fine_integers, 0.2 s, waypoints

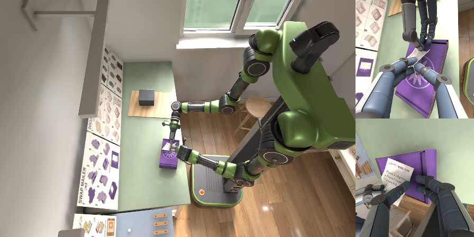R 463 -78 79, 9 58 -81, -8 -81 -58, 9, tips 0 -17 145, 12 10 146, -12 9 145. L 451 -8 118, 52 -48 -70, -84 -13 -53, 0, tips 0 5 144, 12 -3 146, -12 -6 145. Base. Camera 488 546 1387, -4 -53 -85, -100 -2 6
46295,-7773,7871,-25162,1440,-819,940,0,-1681,14512,1152,992,14554,-1151,945,14492,45082,-771,11769,-20078,20419,-11896,0,0,501,14432,1151,-330,14551,-1152,-590,14538,0,0,0

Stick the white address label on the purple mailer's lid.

46966,-7657,9638,-25185,1354,-891,2020,0,-1809,14512,1152,1841,14675,-1151,2144,14744,44630,-525,11487,-21775,17465,-13527,0,0,-191,14132,1151,280,14291,-1151,-113,14350,-4,10,3
